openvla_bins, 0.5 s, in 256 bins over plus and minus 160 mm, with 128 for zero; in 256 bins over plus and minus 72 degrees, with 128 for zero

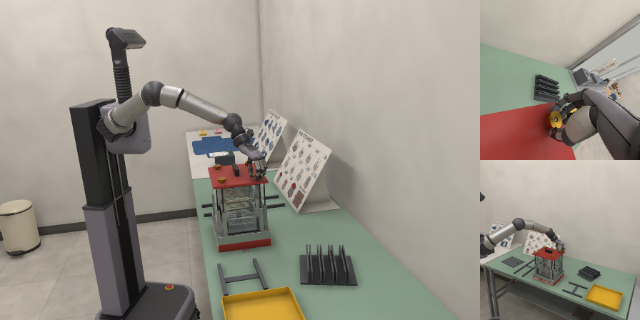R 59 51 1383, 6 95 29, 68 18 -71, 21, tips 4 22 103, 23 54 105, 2 57 105, -11 53 102. Base. Camera 1503, -6 -95 -29

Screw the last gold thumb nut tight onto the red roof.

104 80 128 128 128 128 235 134 103 129 127 152 129 129 151 128 128 150 128 128 128 128
